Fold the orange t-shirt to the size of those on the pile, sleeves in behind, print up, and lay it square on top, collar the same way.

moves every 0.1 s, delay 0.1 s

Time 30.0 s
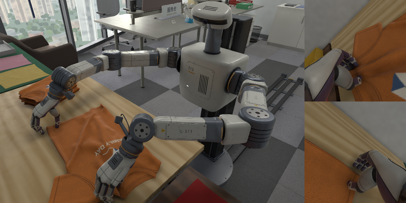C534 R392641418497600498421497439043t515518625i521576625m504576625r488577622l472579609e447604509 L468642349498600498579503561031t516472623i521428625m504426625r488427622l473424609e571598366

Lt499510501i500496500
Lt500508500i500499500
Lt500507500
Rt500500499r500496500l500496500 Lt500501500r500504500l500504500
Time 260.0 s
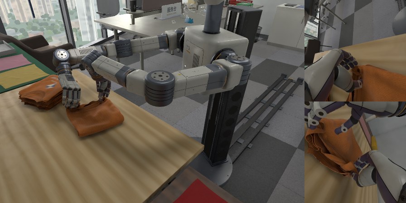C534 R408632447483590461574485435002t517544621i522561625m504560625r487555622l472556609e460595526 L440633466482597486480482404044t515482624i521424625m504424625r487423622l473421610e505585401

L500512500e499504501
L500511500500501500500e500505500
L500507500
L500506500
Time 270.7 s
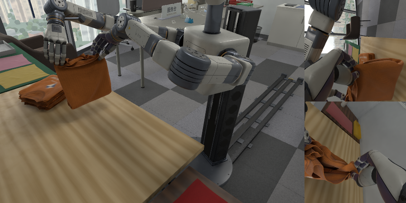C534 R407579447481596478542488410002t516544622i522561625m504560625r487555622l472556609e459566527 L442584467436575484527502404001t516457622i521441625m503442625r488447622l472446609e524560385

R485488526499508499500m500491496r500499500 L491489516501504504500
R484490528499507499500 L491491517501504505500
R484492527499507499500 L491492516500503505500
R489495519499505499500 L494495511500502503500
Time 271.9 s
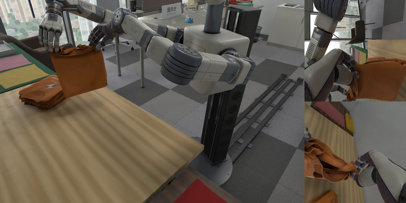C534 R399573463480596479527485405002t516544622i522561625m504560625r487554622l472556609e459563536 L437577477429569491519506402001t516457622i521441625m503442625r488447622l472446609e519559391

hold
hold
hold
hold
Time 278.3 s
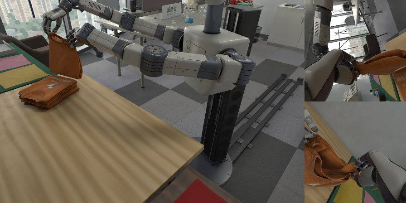C534 R366577536467593486448470420002t513544622i521560625m503560626r487554622l472555609e464572578 L398585510416549524480512403000t517457622i525442626m503443625r488449622l472447609e500575435

R500509501 L500506500499501500500
R500509501499501499500 L500506500
R500508500e502500505 L499506499
R499506498e501499502 L499504497
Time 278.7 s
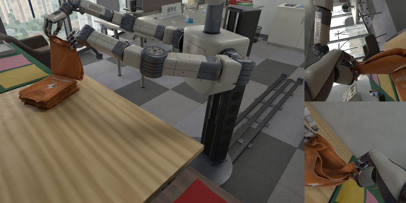C534 R366580536468594486447469421001t513544622i521560625m503560626r487554622l472555609e465574580 L398587510416549524479511403000t517457622i525442626m503443625r488449622l472447609e500576434

R497503495500500501500 L498503496501499499500
R495502490 L497502493501499498500
R493502485500500502500 L496502491501498498500
R490502480 L496502488501498498500
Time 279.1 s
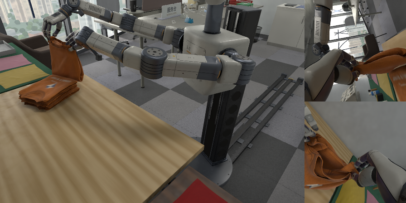C534 R365582535467593485447469421001t513544622i521560625m503560626r487554622l472555609e465574579 L397588509417550524480512403000t517457622i525442626m503443625r488449622l472447609e500577434

R489502478500500502500 L495502486501498498500
R488502476 L494502485501498498500
R488503476500500502500 L493503484501498498500
R488503476 L493503485501498498500
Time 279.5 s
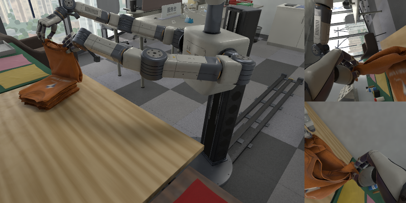C534 R360583526465593485448468421001t513544622i521560625m503560626r487554622l472555609e462573572 L395589503418552522483514402000t517457622i525442626m503443625r488449622l472447609e500577433

R489503477500500502500 L493503485502498498500
R489504477500501503500 L494504486503497497500
R490506478500501504500 L494506485504496496500
R491509478500502504500 L494508485505495496500
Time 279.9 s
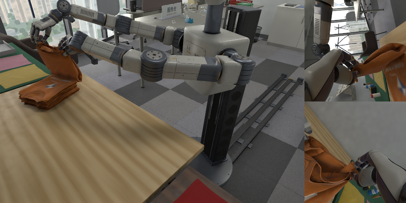C534 R355584517462592486448466421001t513544622i521560625m503560626r487554622l472555609e459573563 L392591497419554521487517402000t517457622i525442626m503443625r488449622l472447609e500579433

R491511478499502504500 L493509485505494496500
R490514477500502504500 L493511484505494496500
R490515476500502505500 L493512484505494496500e500505494
R491515477500502505500 L493513485505495496500e501505496
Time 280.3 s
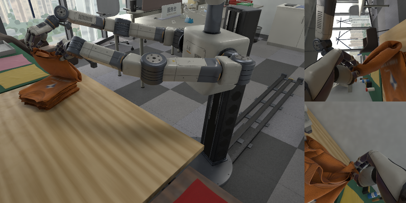C534 R352588509458590486448464422001t513544622i521560625m503561626r487554622l472555609e457575558 L390594492420557519494524403000t517456622i525442626m503443625r488449622l472447609e500581431

R492517478500502504500t505520491 L493513485505495496500
R492516480500502504500 L493513486505495496500
R492516481500502504500 L494513486505494497500
R495510488 L496508491503496498500
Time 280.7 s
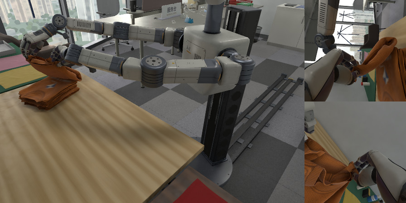C534 R348595500452587488448461424001t513543622i521559625m503561626r487554622l472555609e456579553 L387600486422561517503531405000t517456622i525442626m503442625r488449622l472447609e500583430

R498504495
hold
hold
L500500500
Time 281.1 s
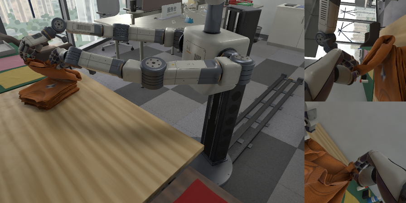C534 R347597498451586488448460424001t513543622i521559625m503561626r487554622l472555609e456580551 L386601484423561516506533406000t517456622i525442626m503442625r488449622l472447609e500585429

hold
R499498497500500501500 L499498497501499500500
R498496495 L498496495501498500500
R497495493500501502500 L497495492502498499500
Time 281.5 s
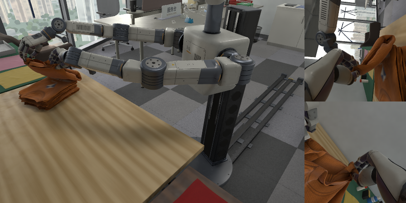C534 R347596497450586488449460424001t513543622i521559625m503561626r487554622l472555609e456580551 L386601483423561516507533406000t517456622i525442626m503442625r488449622l472447609e500585429

R497496493 L497496491502498499500
R497498492500501502500 L496497492502498499500
R497498492500501502500 L496498492502497500500
R496499492500501502500 L496499492502497500500
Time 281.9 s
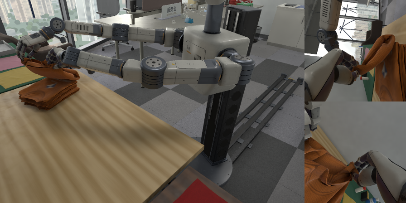C534 R346595494449585488449459425001t513544622i521559625m503561626r487554622l472555609e456579548 L384600481423562516509535407000t516456622i525442626m503442626r488449622l472447609e500584429

R496500492500501502500 L496500491502497500500l500501500
R496502490500502503500 L496502491503497498500
R496505490501502504500 L496504490506496497500
R496510489501502504500 L496508490508495497500
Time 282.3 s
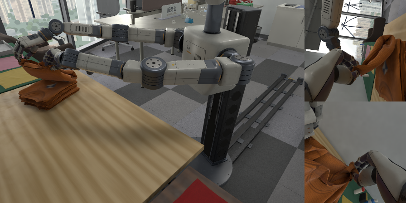C534 R344595491446583490448457426001t513544622i521559625m503561626r487554622l472555609e455579544 L383600477423562515514539409000t516456622i525443626m503442626r488449622l472448609e500584429

R496515488501503503500 L495512489508494497500
R495519487501503503500 L495515489508495496500
R495520488501503504500 L495516490508495496500
R496520490501502504500e500508494 L496516491508495496500
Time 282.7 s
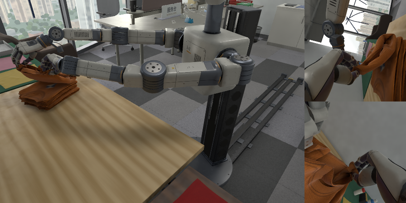C534 R342601486442581493448456427001t513544622i521559625m503561626r487554622l472555609e455582541 L381605473425565516523548415000t516455622i525443626m503442626r488449622l472448609e500588428

R497519491501502504500e499506495 L497515493507495497500
R498512494 L498510494505496498500e500505496
R499505497
hold
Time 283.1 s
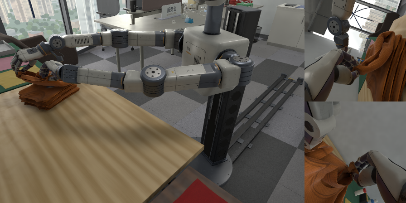C534 R341607483438579495448455427001t513543622i521559625m503561626r487554622l472555609e455584539 L380610470427566518529553421000t516455622i525443626m503442626r488449622l472448609e500592428

hold
hold
R499500500
L500500500
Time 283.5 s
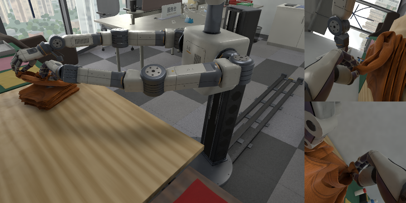C534 R341607483438578495448455427001t513543622i521559625m503561626r487554622l472555609e455584539 L380610470427566517529553421000t516455622i525443626m503442626r488449622l472448609e500591427

hold
hold
hold
R499505497500501501500 L499504497502498499500
R498509495 L498507495503496498500
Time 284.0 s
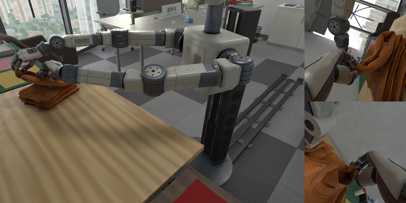C534 R340607483438578495448455427001t513543622i521559625m503561626r487554622l472555609e455584539 L380610470427566517529554421000t516455622i525443626m503442626r488449622l472448609e500591427

R497513493500502501500 L498510493504495498500
R497512493 L498511494504495498500
R498513494500502501500m501490496 L498511494504495498500
R498512495500501502500 L498510495504495499500
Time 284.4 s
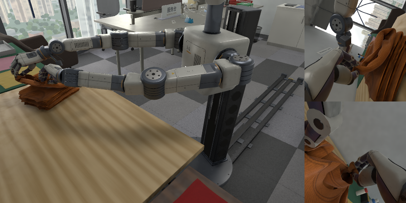C534 R339611481437578497447454429001t513543622i521559625m503561626r487554622l472555609e455586535 L379613468427567516535556425000t516455622i525443626m503442626r488449622l472448609e500594426

R498512496500502502500 L498509496504495499500
R498512496500502502500 L499510496504495499500
R498512495500502502500 L499510496503495498500
R498512496 L499510496503495498500
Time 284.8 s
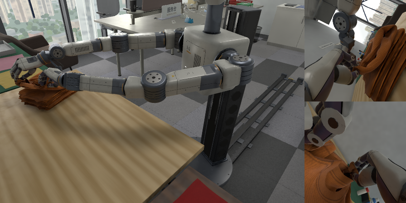C534 R339616479435576498447453430001t513543622i521559625m504561626r487554622l472555609e456589533 L378618466428568515542560432000t515455622i525443626m503442626r488449622l472448609e501596424

R498511496500502502500 L499509497503495499500
R499511498 L499509498503495499500
R500507498 L500506499
L500503499
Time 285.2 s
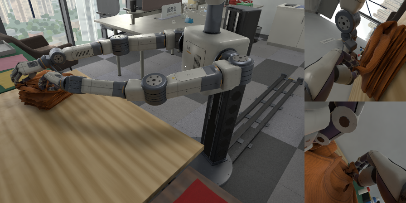C534 R338620478434575499446452431001t513543622i521559625m504561626r487554622l472555609e456591530 L378621465428568513547561437000t515455622i525443626m503442626r488449622l472448609e501598423

hold
hold
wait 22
L499502497501499500500t504476488i495517492m501511495l500499500
L499504495502498500500t502489496i495511496m501507497r500497500l500496500
